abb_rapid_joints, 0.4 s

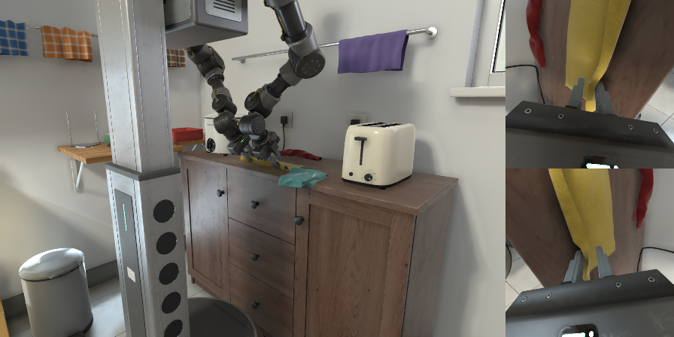R joints 57 -5 -131 81 -50 -69 91, 440 -32 832, 67 -3 -74, 74 -4 67, 24. L joints 61 10 -141 94 -11 -71 59, 446 123 832, 67 -3 -74, -74 3 -67, 22. Torso joints 944. Base. Camera -491 -780 1080, 71 67 -23, 69 -73 -1
T_ROB_R: MoveAbsJ [56.7,-5.4,-130.5,80.6,-49.7,-69.0,91.5], vmax, fine, tool0;
T_ROB_R: g_MoveTo 23.6;
T_ROB_L: MoveAbsJ [61.3,10.1,-140.9,93.5,-10.8,-71.1,58.5], vmax, fine, tool0;
T_ROB_L: g_MoveTo 21.6;
Set_torso [944.0];
Set_base [0.0,0.0,0.0];

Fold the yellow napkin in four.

T_ROB_R: MoveAbsJ [55.6,-4.5,-128.2,82.3,-52.7,-71.5,92.3], vmax, fine, tool0;
T_ROB_R: g_MoveTo 23.5;
T_ROB_L: MoveAbsJ [61.1,10.4,-141.0,95.6,-10.7,-73.1,58.5], vmax, fine, tool0;
T_ROB_L: g_MoveTo 27.7;
